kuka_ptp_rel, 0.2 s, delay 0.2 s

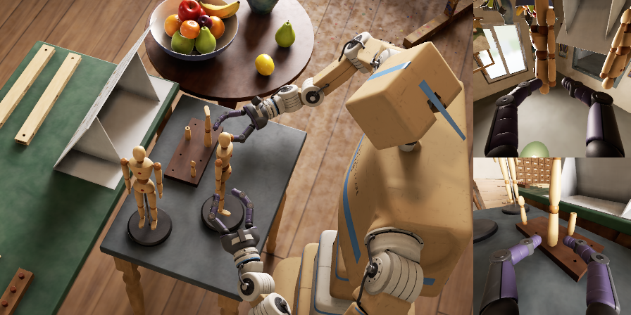R joints 14 55 -61 80 25 26 145, 464 -313 799, 81 57 -15, 58 -82 0, 32, tips 0 -25 146, 0 24 147. L joints 29 44 -62 115 4 9 -44, 400 32 1006, 43 -89 14, 90 43 -2, 30, tips 0 23 146, 0 -23 147. Torso joints 476. Base. Camera 292 918 2464, 6 -57 -82, -99 -14 3

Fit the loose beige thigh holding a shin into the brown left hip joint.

R: PTP_REL {A1 1.42, A2 -1.75, A3 0.06, A4 -1.94, A5 -1.14, A6 0.31, A7 -0.15}
R: GRIP(32.3)
L: GRIP(29.7)
